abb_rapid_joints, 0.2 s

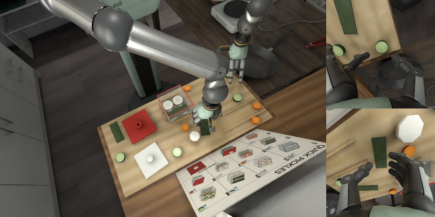R joints 97 -16 -129 55 -58 28 -81, 585 87 76, -1 0 -100, -38 -93 0, 37, tips 0 -28 145, 23 27 147, 0 27 147, -23 26 147. L joints 104 69 -125 122 -66 -7 112, 405 349 80, 2 -3 -100, -89 46 -3, 52, tips 0 36 145, 23 -102 129, 0 -34 147, -23 -102 129. Torso joints 805. Base. Camera 777 -138 761, -43 11 -90, 44 89 -10
T_ROB_R: MoveAbsJ [96.6,-16.0,-129.1,54.7,-57.9,28.0,-81.2], vmax, fine, tool0;
T_ROB_R: g_MoveTo 37.3;
T_ROB_R: Set_thumb [0.0,-28.4,145.2];
T_ROB_R: Set_index [23.0,27.1,146.8];
T_ROB_R: Set_middle [0.0,26.6,146.8];
T_ROB_R: Set_ring [-23.0,26.5,147.0];
T_ROB_L: MoveAbsJ [104.0,68.7,-125.2,121.7,-66.4,-7.2,112.3], vmax, fine, tool0;
T_ROB_L: g_MoveTo 52.3;
T_ROB_L: Set_thumb [0.0,35.9,144.8];
T_ROB_L: Set_index [23.0,-102.2,129.3];
T_ROB_L: Set_middle [0.0,-34.1,146.7];
T_ROB_L: Set_ring [-23.0,-102.2,129.3];
Set_torso [804.6];
Set_base [0.0,0.0,0.0];

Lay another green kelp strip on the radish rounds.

T_ROB_R: MoveAbsJ [95.4,-16.8,-130.3,52.8,-57.3,28.6,-82.2], vmax, fine, tool0;
T_ROB_R: g_MoveTo 36.9;
T_ROB_R: Set_thumb [0.0,-28.5,145.2];
T_ROB_R: Set_index [23.0,27.2,146.7];
T_ROB_R: Set_middle [0.0,26.7,146.7];
T_ROB_R: Set_ring [-23.0,26.5,146.9];
T_ROB_L: g_MoveTo 53.3;
T_ROB_L: Set_thumb [0.0,36.4,144.8];
T_ROB_L: Set_index [23.0,-102.1,129.7];
T_ROB_L: Set_middle [0.0,-34.4,146.8];
T_ROB_L: Set_ring [-23.0,-102.1,129.7];
